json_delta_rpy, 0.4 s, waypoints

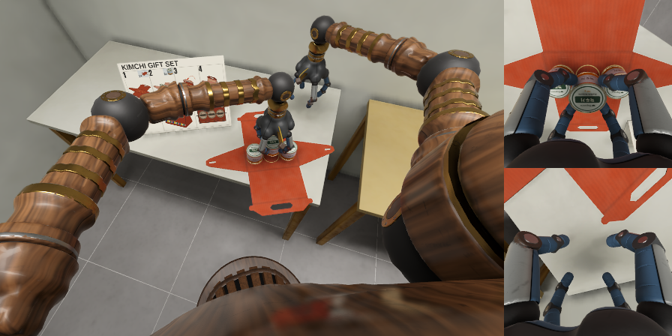R 771 -492 901, 0 0 -100, 98 -18 0, 100, tips 0 -60 179, 59 0 178, 0 60 179, -60 0 179. L 574 -262 886, 0 0 -100, -57 82 0, 61, tips 0 39 178, 41 1 178, 0 -41 178, -40 0 178. Base. Camera 102 -25 1622, 47 -15 -87, -31 -95 0

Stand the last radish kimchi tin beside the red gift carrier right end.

{"right": {"position": {"x": -0.4, "y": -0.3, "z": 0.4}, "thumb": {"thumb_x": 0.0, "thumb_y": -0.1, "thumb_z": 0.0}, "index": {"index_x": 0.1, "index_y": 0.0, "index_z": -0.1}, "middle": {"middle_x": 0.0, "middle_y": 0.2, "middle_z": -0.2}, "ring": {"ring_x": -0.2, "ring_y": 0.0, "ring_z": 0.0}}, "left": {"position": {"x": 0.0, "y": 0.0, "z": -40.0}, "rotation": {"roll": 0.0, "pitch": -0.1, "yaw": 0.0}, "grip": 0.24, "thumb": {"thumb_x": 0.0, "thumb_y": -20.9, "thumb_z": -9.3}, "index": {"index_x": -31.1, "index_y": 0.0, "index_z": -14.1}, "middle": {"middle_x": -0.2, "middle_y": 30.0, "middle_z": -13.4}, "ring": {"ring_x": 30.9, "ring_y": 0.0, "ring_z": -14.4}}, "base": {"forward": -0.2, "left": -0.4, "turn_left": 0.0}}
